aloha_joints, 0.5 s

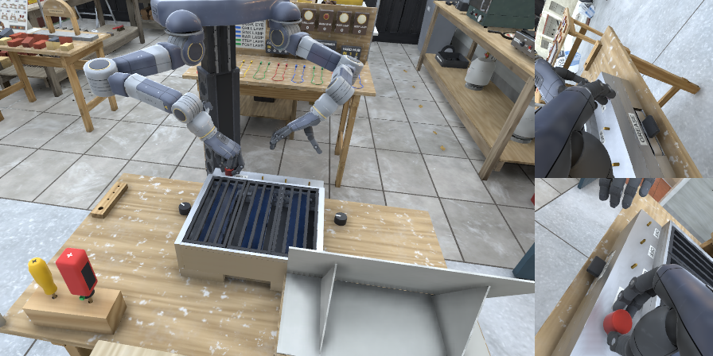R joints 74 83 -99 103 95 -49 -24, 456 -241 125, -1 -1 -100, 66 75 -1, 21, tips 15 29 124, 24 65 125, 6 64 125, -11 43 56, -22 42 51. L joints 20 76 -78 67 109 -76 -95, 514 -22 159, 26 -22 -94, 65 76 0, 96, tips 15 31 112, 21 -124 112, 4 -125 114, -12 -125 109, -29 -120 89. Torso joints 582. Base. Camera 1248 -620 761, -66 44 -61, 53 85 4
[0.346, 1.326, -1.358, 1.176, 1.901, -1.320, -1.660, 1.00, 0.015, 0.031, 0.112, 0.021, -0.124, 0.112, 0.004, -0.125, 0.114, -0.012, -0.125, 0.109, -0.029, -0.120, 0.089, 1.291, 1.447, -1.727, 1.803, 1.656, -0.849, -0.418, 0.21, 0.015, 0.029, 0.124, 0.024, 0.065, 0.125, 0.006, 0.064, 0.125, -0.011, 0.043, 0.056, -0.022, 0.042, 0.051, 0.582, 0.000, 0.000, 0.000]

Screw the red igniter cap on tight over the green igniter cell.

[0.345, 1.325, -1.359, 1.175, 1.901, -1.319, -1.661, 1.00, 0.014, 0.031, 0.112, 0.021, -0.124, 0.112, 0.004, -0.125, 0.114, -0.012, -0.125, 0.110, -0.029, -0.120, 0.089, 1.269, 1.407, -1.769, 2.038, 0.890, -0.985, 0.801, 0.06, 0.018, 0.049, 0.118, 0.022, 0.054, 0.122, 0.006, 0.056, 0.122, -0.011, 0.043, 0.056, -0.022, 0.042, 0.051, 0.582, 0.000, 0.000, 0.000]
